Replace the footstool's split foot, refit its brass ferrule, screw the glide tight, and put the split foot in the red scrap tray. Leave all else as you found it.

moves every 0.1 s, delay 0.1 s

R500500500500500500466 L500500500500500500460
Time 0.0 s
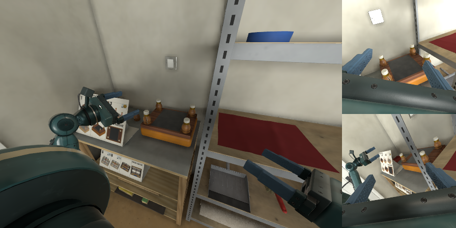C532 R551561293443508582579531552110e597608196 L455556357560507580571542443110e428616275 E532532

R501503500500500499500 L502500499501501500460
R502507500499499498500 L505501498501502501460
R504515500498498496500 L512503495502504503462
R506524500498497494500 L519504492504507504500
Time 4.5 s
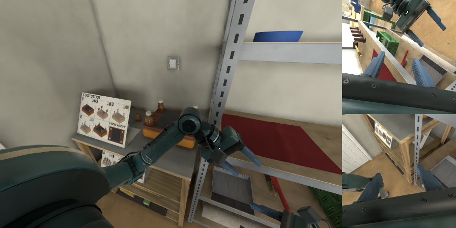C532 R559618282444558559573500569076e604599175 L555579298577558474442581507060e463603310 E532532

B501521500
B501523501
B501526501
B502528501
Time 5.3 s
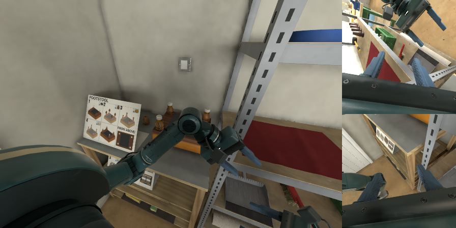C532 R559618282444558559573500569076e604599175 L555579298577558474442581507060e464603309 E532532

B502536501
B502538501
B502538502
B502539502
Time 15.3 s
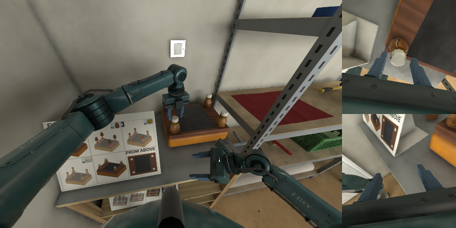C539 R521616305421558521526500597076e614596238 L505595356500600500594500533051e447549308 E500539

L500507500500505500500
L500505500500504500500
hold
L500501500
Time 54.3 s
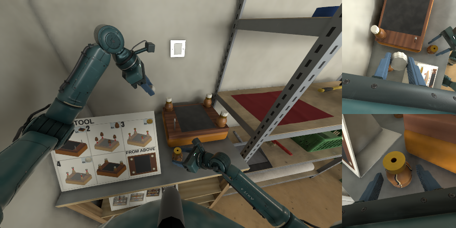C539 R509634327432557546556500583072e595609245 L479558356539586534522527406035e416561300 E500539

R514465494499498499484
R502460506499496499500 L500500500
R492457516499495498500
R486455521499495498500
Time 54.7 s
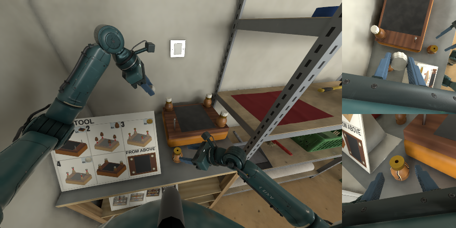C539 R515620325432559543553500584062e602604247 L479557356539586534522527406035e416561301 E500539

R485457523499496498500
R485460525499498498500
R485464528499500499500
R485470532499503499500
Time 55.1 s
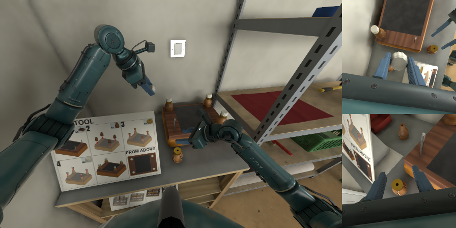C539 R509602334431562539549499587056e596601267 L479557356538586534522527406035e416561300 E500539

R486476536499507499500
R486481540500511499500
R485487543500514500500
R485492544500515500500
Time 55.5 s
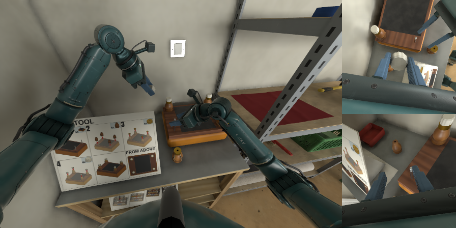C539 R502591349436563544557500582056e585595282 L479557356538586534522527406035e416561301 E500539

R483498543500514500500
R480504538501511500500
R476510533501507500500
R473516527
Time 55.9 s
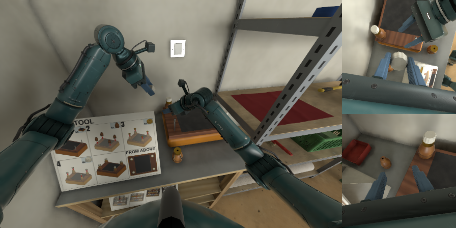C539 R494590367446564555571500570056e572591291 L479557356538586534522527406035e416561300 E500539

R469521521500498500500
R465527515501493501500
R461531511501490501500e471498502
R460534507501488500500e469496502
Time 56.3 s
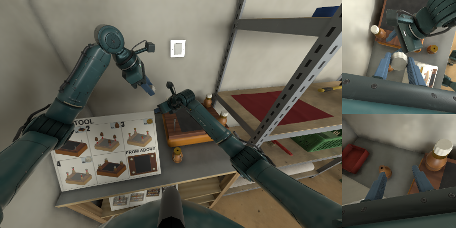C539 R481598376444563554570500572056e560588295 L479557356538586534522527406035e416561300 E500539

R462533506500487500500e469492503
R468529505500489500500e472489503
R475523503501492500500
R484515502501495500500
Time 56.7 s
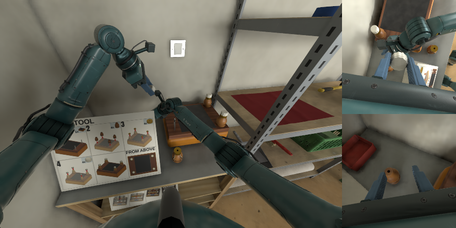C539 R465611379436564543556500583056e546584296 L479557356538586534522527406035e416561300 E500539

R491510501500497500500
hold
hold
hold
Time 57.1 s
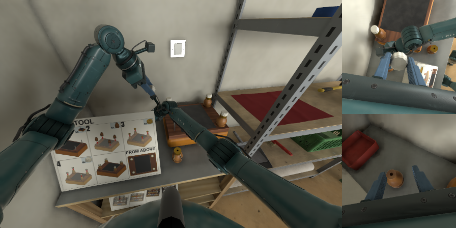C539 R460615379434564540552500586056e541582297 L479558356539586534522527406035e416561300 E500539

hold
R496503500
R491506499501499501500
R484511497
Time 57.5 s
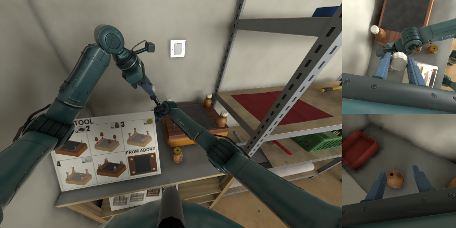C539 R459616379434563540552500586056e541582296 L479558356538586534522527406035e416561300 E500539

R482516497
R484517497500501501500
R490517497500502501500
R495515498500502500500
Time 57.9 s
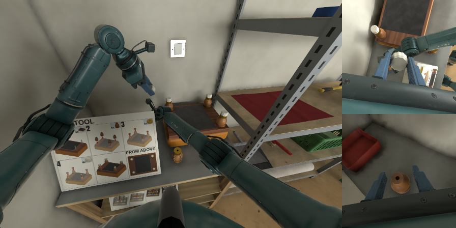C539 R453622378433562540552500586056e534580295 L479558356539586534522527406035e416561300 E500539

R498511499501502500500
R499506499
hold
hold
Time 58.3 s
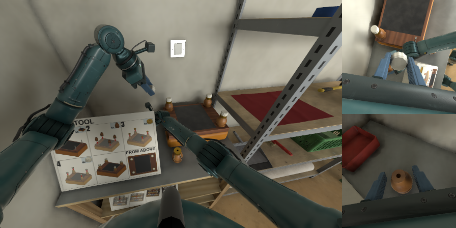C539 R452627377434562542554500584056e532581294 L479558356539586534522527406035e416561300 E500539

R500500500500500500460
hold
hold
hold
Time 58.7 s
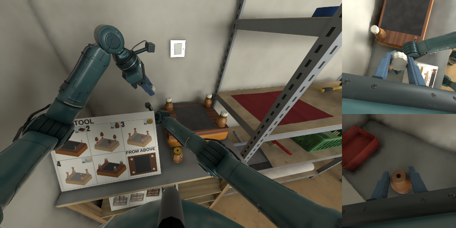C539 R452627377434562542554500584036e532581294 L479558356539586534522527406035e416561300 E500539

hold
hold
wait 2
R501495502
R503489504
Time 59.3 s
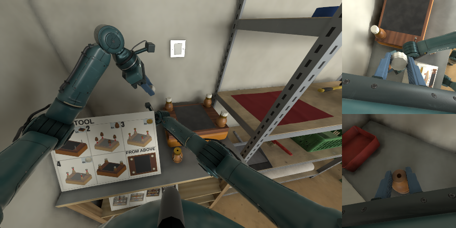C539 R452627377434562542554500584029e532581294 L479558356539586534522527406035e416561300 E500539

R509479503500497500500
R515472499500494500500
R520467497500493500500
R522466496500494500500
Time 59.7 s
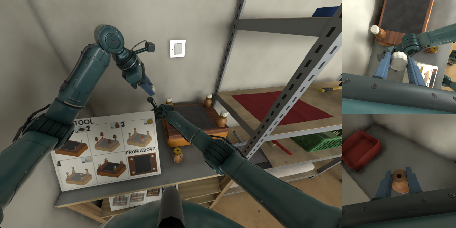C539 R456617378432562539549500587029e537581296 L479558356539586534522527406035e416561300 E500539

R525464494500496500500
R527461492e528504502
R531459490499501500500e529505500
R532458488499503500500
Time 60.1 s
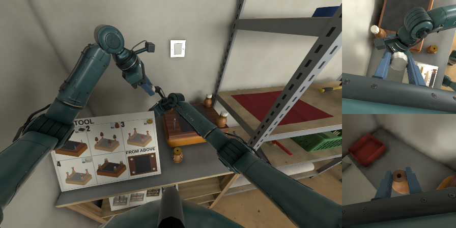C539 R467601375430562536545499589029e550583298 L479558356539586534522527406035e416561300 E500539

R533458488500504500500
R533459487500505501500
R535464485500507501500
R537470481500509500500
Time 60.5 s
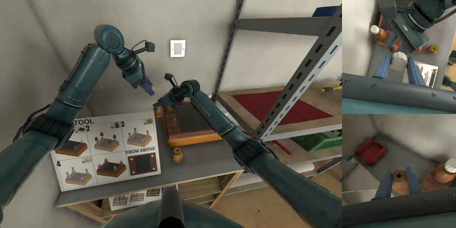C539 R482584370433562541551500586029e562583298 L479557356539586534522527406035e416561300 E500539

R539480476499512500500
R538489473499514500500e527513484
R531498476500512500500
R523503483500509500500
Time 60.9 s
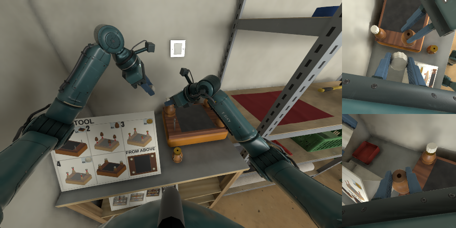C539 R498576360441562552566500575029e575586294 L479557356539586534522527406035e416561301 E500539

R513508491499506500500
R505509497
R501506499
R500502500
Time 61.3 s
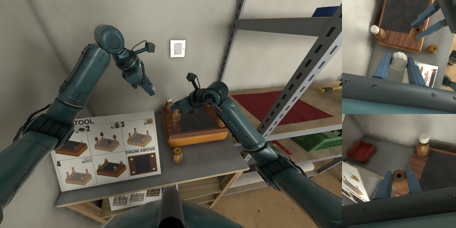C539 R503579357445562556571500571029e580590289 L479558356539586534522527406035e416561300 E500539

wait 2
R500499500
R501499499
R501501499
R501505500
R500506500
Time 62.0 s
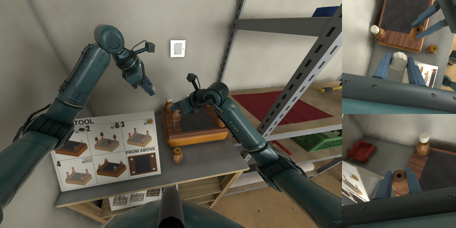C539 R503579356445562556571500571029e581590289 L479558356539586534522527406035e416561300 E500539

R500505500
hold
R500502500500500500500
hold
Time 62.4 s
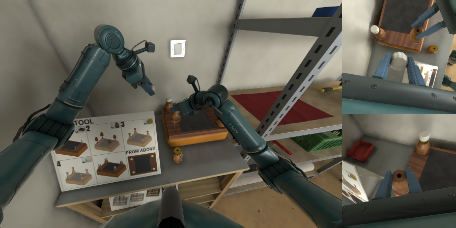C539 R503581356444562556571500571029e581591288 L479557356539586534522527406035e416561301 E500539

hold
R500507500
R500513500
R500524501
R500530500
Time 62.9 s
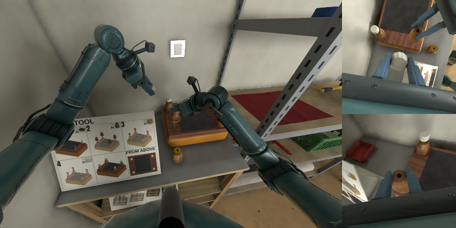C539 R503583357444561556571500571029e581592287 L479557356539586534522527406035e416561301 E500539

R500529500
R501528500
R501523500
R501517499
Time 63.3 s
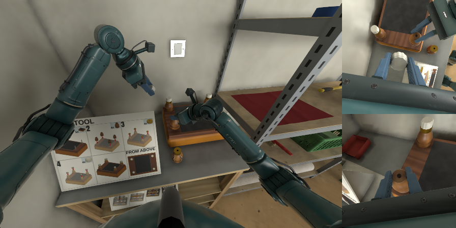C539 R503595357444561556571500571029e582597282 L479557356539586534522527406035e416561300 E500539

R501511499
R502508499
R502505499
hold
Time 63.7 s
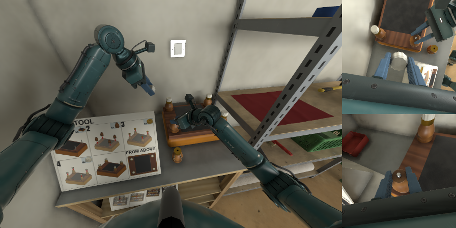C539 R503600357444561556571500571029e583599279 L479558356539586534522527406035e416561300 E500539

hold
hold
R501502500
R500504500
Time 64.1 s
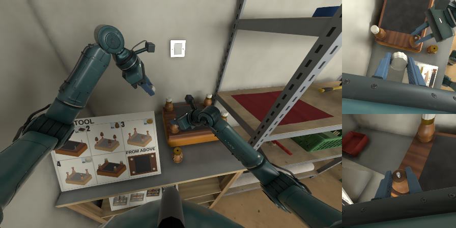C539 R503601357444561556571500571029e583599279 L479558356539586534522527406035e416561300 E500539

R500503500
R500503500500500500523
hold
hold
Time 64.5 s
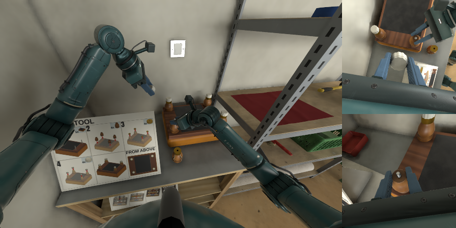C539 R502602357444562556571500571033e583599279 L479557356539586534522527406035e416561301 E500539

hold
hold
hold
R500499500
R501498499
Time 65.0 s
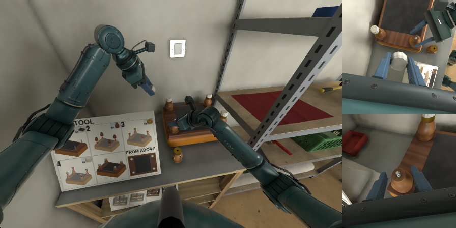C539 R502602357444562556571500571052e583599279 L479558356539586534522527406035e416561300 E500539

R503496497
R506492494
R509489491
R512485488
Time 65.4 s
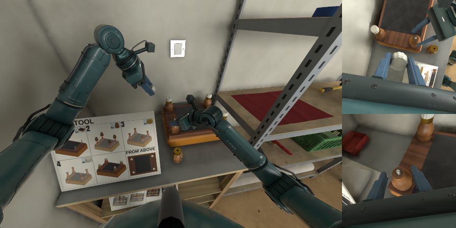C539 R504599355444561556571500571052e584599278 L479557356539586534522527406035e416561300 E500539

R515482484
R518486479500499500500e516499489
R518495474500498500508
R513515473500496500500
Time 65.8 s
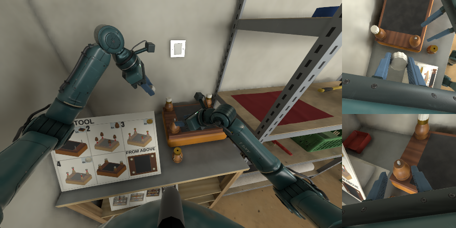C539 R511594347444561556570500571052e590598276 L479558356539586534522527406035e416561300 E500539

R506534472500494500500
R503542469500493501500
R503539465501492501500
R504534466501492501500
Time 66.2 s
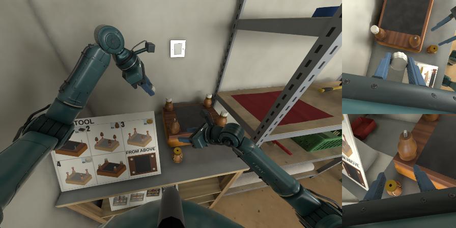C539 R514607334439561551564500577060e599601262 L479558356539586534522527406035e416561300 E500539

R503527471501493501500
R502519479500495500500
R501512487500496500500
R500506494
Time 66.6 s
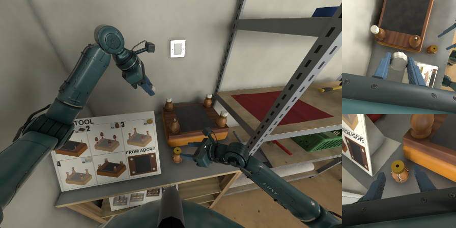C539 R516617323434560545557500583060e606601250 L479558356539586534522527406035e416561300 E500539

hold
hold
hold
R497502502500500500496
R494505505
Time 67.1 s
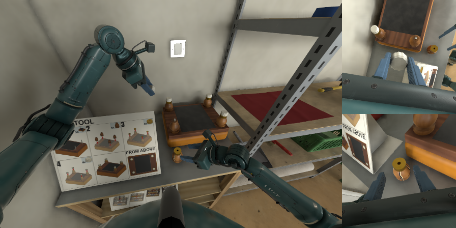C539 R516618322433560545555500583060e607600248 L479558356539586534522527406035e416561300 E500539

R489510508
R485514511
R483515512
R484514512
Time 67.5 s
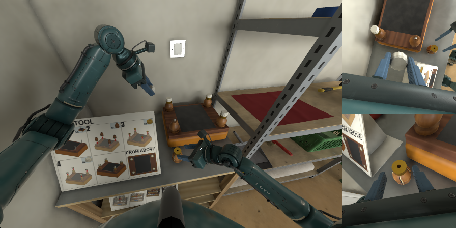C539 R511622325433560544555500583056e602603251 L479558356538586534522527406035e416561300 E500539

R488511508
R493507505
R497504502
R498501501
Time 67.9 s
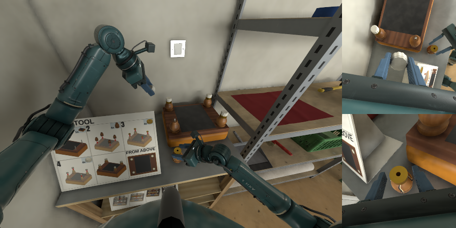C539 R506627329433560545555500583056e596606253 L479558356538586534522527406035e416561300 E500539

hold
R500500500500501500468
hold
hold
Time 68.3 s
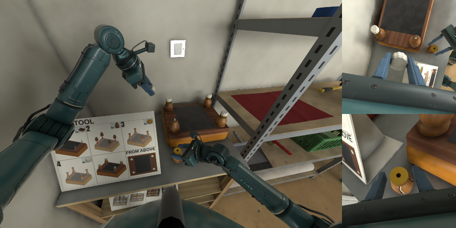C539 R505627329433560545556500583054e596607253 L479558356539586534522527406035e416561300 E500539

hold
hold
hold
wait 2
R500495500
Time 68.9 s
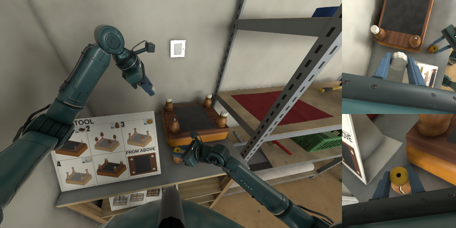C539 R505627329434560545556500583036e595607253 L479558356539586534522527406035e416561300 E500539

R501489500
R500478501
R499468503
R499458509500501500500
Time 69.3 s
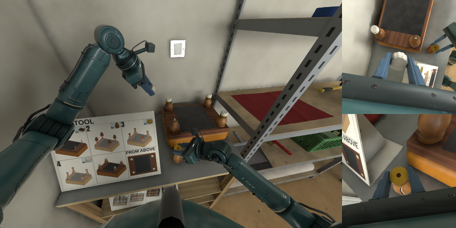C539 R506621330434560545556500583036e596606255 L479558356539586534522527406035e416561300 E500539

R499453515499503500500
R498451519499504500500
R497451521500504500500
R497453522501504500500
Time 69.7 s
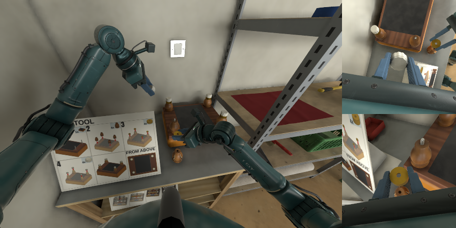C539 R505601336436560548560500580036e593603266 L479558356538586534522527406035e416561300 E500539

R497460524500505500500
R497478531500507500500
R496497536500508500500
R496510532501507501500
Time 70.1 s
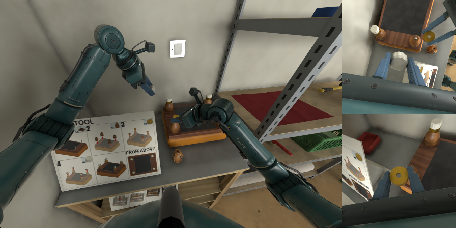C539 R503588348440560553566500575036e586597279 L479558356538586534522527406035e416561300 E500539

R498515524501505500500
R499516513
R500513505500501500500
R500507501
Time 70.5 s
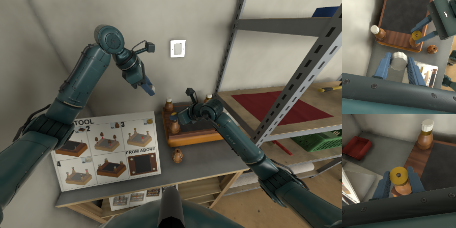C539 R502594357443560557570500571036e582597282 L479558356539586534522527406035e416561300 E500539

hold
hold
hold
R500504500
R500509500
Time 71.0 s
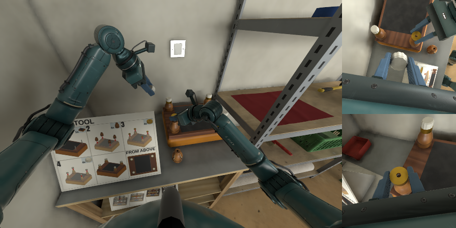C539 R502595357443560557571500571036e582598281 L479558356539586534522527406035e416561300 E500539

R501511500
R501510500
R500510500
R500510499
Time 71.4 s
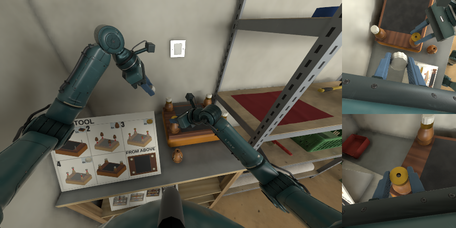C539 R502599357443560557571500571036e582599279 L479558356539586534522527406035e416561300 E500539

R500508500
R500507500
hold
hold
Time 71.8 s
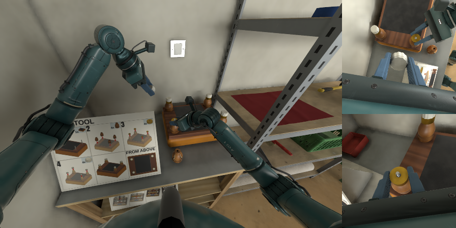C539 R502602357443560557571500571036e582600278 L479558356539586534522527406035e416561300 E500539

hold
hold
R500502500
R500503500
R500504500
R500505500
R500500500
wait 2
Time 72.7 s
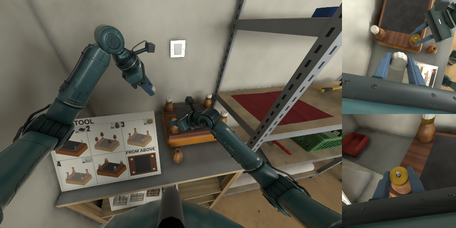C539 R502602357443560557571500571036e582600277 L479558356539586534522527406035e416561300 E500539

hold
hold
hold
R500500500500500500516
hold
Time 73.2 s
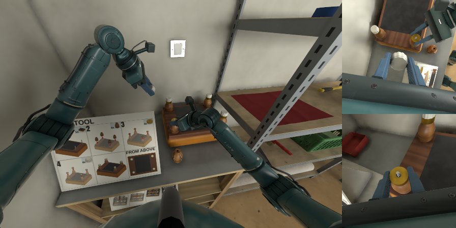C539 R502602357443560557571500571036e582600278 L479558356539586534522527406035e416561300 E500539

hold
hold
R501499499 L501501500
R504496496 L503504500499500501500
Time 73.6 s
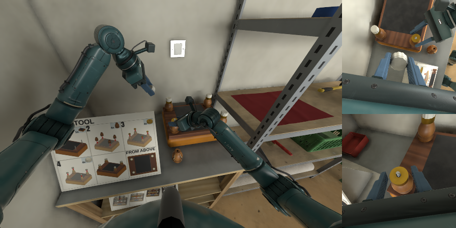C539 R502602357443560557571500571052e582600278 L479558356539586534522527406035e416561300 E500539

R508491492 L507508500497500503500
R514484485 L512514499495499506500
R521479483 L517521499493499508500
R528477486 L522527499491499510500
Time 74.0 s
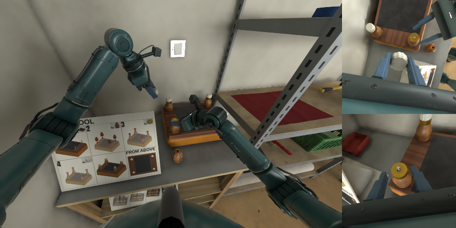C539 R507597352443560557571500571052e586600276 L483562356533590529521523405035e419561302 E500539

R533481498500500501500 L525531499490498512500
R537490517501500501500 L527532499490498513500
R537498530501500501500 L528532498489498512500
R534501531501500501500 L527532499489498512500
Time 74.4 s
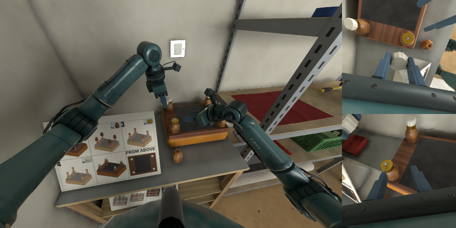C539 R521591355443559557571500570052e595596274 L494575356516597515520512403035e432559305 E500539

R527501525 L524529499490499511500
R519500518 L519525499493499509500
R510501510 L512522499496499506500
R504501504 L507520500498500503500
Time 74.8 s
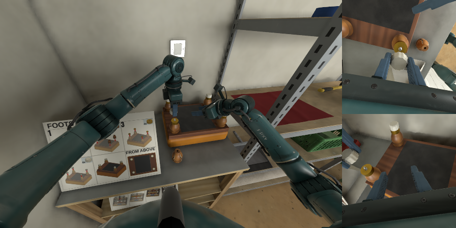C539 R531591364442558558571500571052e599592275 L503588355502600502521501402035e449557306 E500539

L503517500
L501513499499500500500
L500509500
L500505500
